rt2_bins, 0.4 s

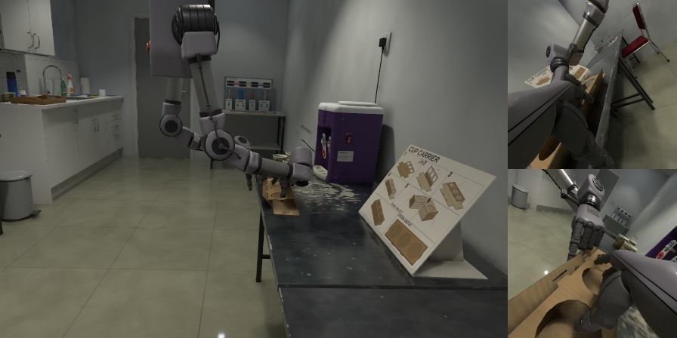R 396 -62 774, -8 19 -98, 14 97 18, 68, tips 14 -1 124, 28 121 117, 5 44 74, -11 40 66, -27 38 59. L 333 33 769, 17 -31 -94, -24 91 -34, 71, tips 15 12 123, 26 -103 125, 5 -44 74, -11 -40 66, -27 -37 60. Base. Camera -81 -1243 1192, 29 93 -25, 96 -28 5

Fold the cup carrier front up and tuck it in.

0 129 128 128 128 129 122 76 128 128 128 128 128 128 128 128 128 128 128 128 128 128 128 132 124 135 138 140 130 63 128 128 128 127 128 127 128 128 128 128 128 128 128 128 128 128 128 128
